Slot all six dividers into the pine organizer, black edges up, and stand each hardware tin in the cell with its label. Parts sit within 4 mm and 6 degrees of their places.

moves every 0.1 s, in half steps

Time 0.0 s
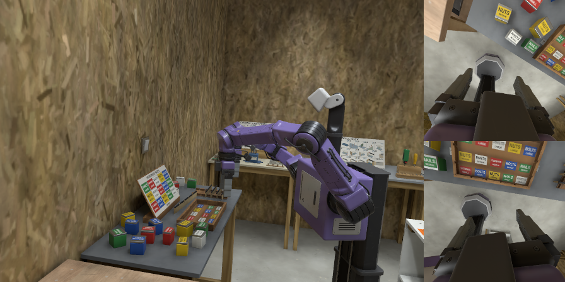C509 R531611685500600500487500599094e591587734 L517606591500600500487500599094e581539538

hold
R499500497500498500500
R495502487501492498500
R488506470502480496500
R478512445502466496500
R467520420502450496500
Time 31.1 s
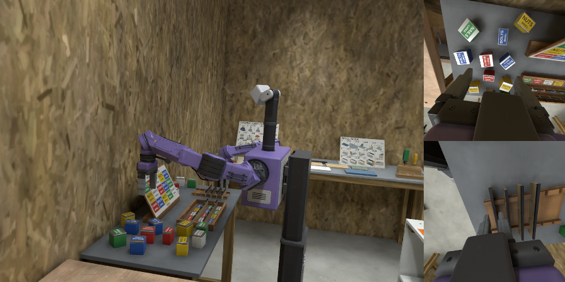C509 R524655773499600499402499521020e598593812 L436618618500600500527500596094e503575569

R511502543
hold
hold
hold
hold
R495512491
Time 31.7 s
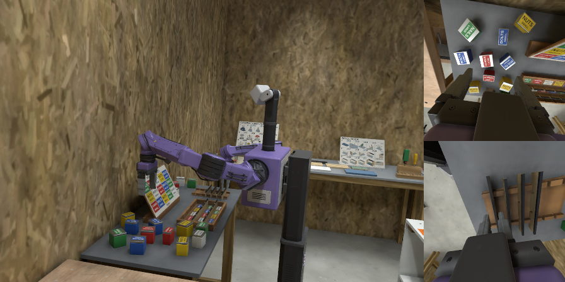C509 R525656777500600500402500521020e602596811 L435618618500600500527500596094e503575569

R492526480
R492546480
R495556487
R498550495
R501536498
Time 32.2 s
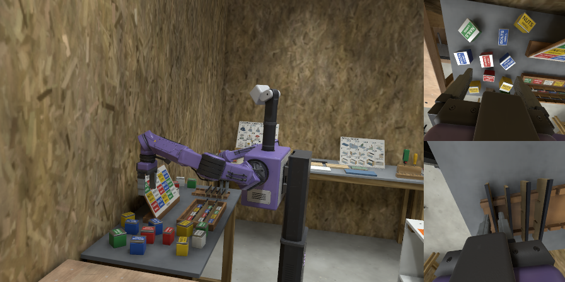C509 R524663774500600500402500521020e597594812 L435618618500600500527500596094e503575569

hold
R500508500500500500480
R500504500
hold
hold
R500498500
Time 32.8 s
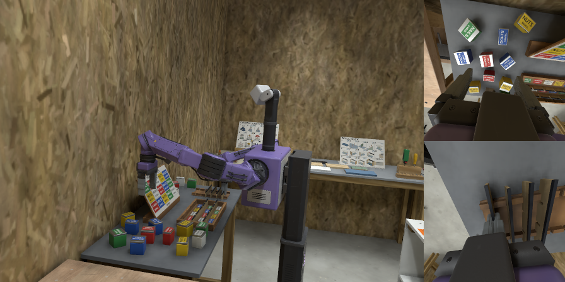C509 R524666774500600500402500521004e597594812 L435618618500600500527500596094e503575569

R500478500
R499452497
R493422477499492502500
R486408451499480502500
R475418413500464500500
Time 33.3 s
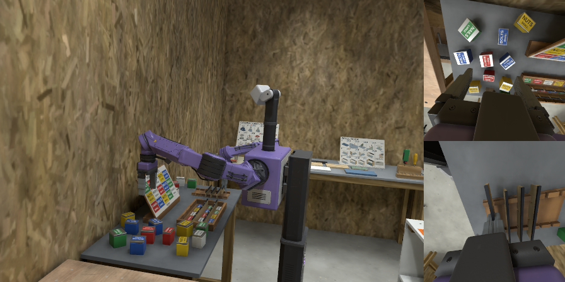C509 R523654770499600500401499515004e596592812 L436618618500600500527500596094e503575569

R465440379498450499500e384418493
R459466354498440499500e350414479
R457484340496434498500e334424463
R456494333496432498500e325436445
R457498331496430500500e328452429
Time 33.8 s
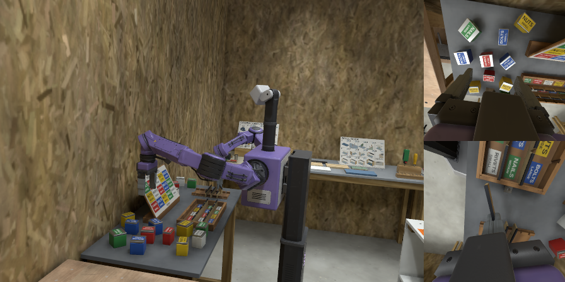C509 R514648743501600501403501475004e569576808 L435618618500600500527500596094e503575569

R455500330496430500500e332466411
R455502330496430500500e344480401
R455502330496432500500e354494388
R455502330496432500500e367506379
R455500330496432500500e380516371
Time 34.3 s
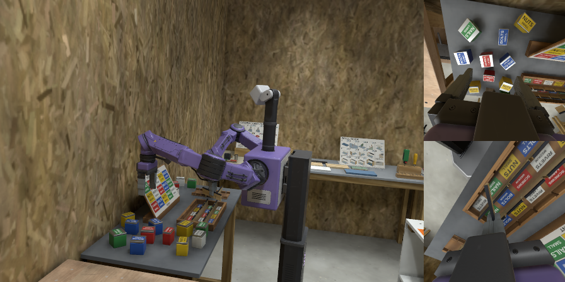C509 R505648710502600500424501435004e537572788 L435618618500600500527500596094e503575569

R455500330496430500500e394524365
R457500331496430500500e408530358
R456502333496432500500e422538356
R459508341496434498500e438544357
R462514353496440498500e453548367
